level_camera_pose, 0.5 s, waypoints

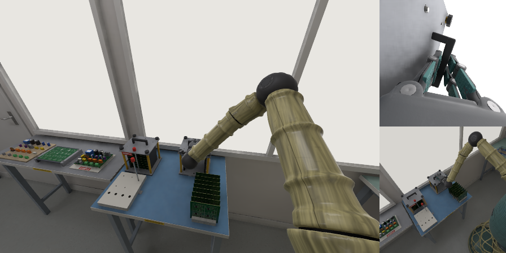R 43 543 773, 18 18 97, 4 -98 18, 16. Base. Camera 1615, 0 48 88, 100 0 0
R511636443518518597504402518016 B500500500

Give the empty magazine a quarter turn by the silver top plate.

R510630443518518597504402518000
